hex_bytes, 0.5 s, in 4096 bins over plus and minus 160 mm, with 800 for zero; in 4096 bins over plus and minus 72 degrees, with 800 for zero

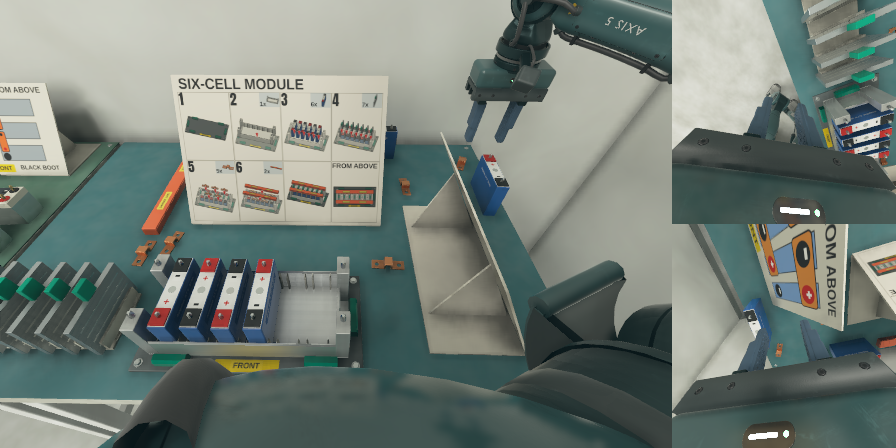R 274 288 492, 1 100 4, -100 0 4, 45. L -405 311 93, 0 100 1, 59 0 80, 33. Base. Head -24 47. Camera 491, 0 73 68, 100 0 0

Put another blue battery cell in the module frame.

5F04B5B607FA83880C97D800800800800800800B3C800800800800800
